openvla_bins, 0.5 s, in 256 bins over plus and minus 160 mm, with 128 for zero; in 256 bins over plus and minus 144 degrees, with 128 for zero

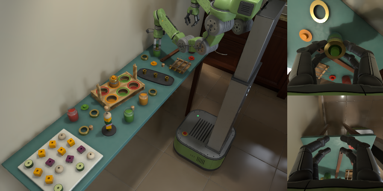R 395 -599 2032, -3 71 71, 81 43 -40, 26, tips 18 -21 147, 18 21 146, -18 21 146, -18 -21 146. L 103 -379 1872, -3 71 70, 9 -70 71, 38, tips 19 27 145, 18 -28 145, -18 -28 145, -18 28 146. Base. Camera 1131, 3 -71 -70

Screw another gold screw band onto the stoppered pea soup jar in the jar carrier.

128 128 128 128 128 128 54 128 128 128 128 128 128 128 128 128 128 128 128 127 120 122 128 117 117 48 128 128 128 129 128 128 129 128 129 128 128 127 128 128 128
